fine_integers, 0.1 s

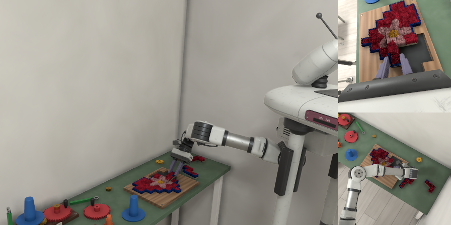R 720 250 45, -27 62 -74, 92 40 0, 29. Base. Camera -539 1036 814, 83 -48 -29, -49 -87 6
71981,24998,4513,-13600,-20710,-5243,2926,0,0,0

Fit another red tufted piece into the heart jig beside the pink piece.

71979,24998,3514,-13610,-20716,-5248,2533,5,9,0
